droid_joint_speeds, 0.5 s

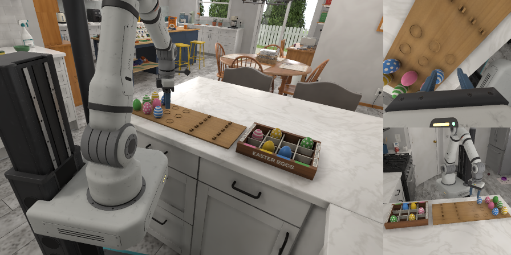R joints -86 15 116 -1 49 64, 94 443 93, 1 -1 -100, 38 -93 1, 50. Torso joints 508. Base. Camera 322 -434 475, -11 87 -48, 99 15 6

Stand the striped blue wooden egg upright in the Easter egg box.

[-0.17, 0.07, -0.10, 0.00, 0.03, 0.17, 0.54, 0.000, 0.000, 0.000, 0.000]
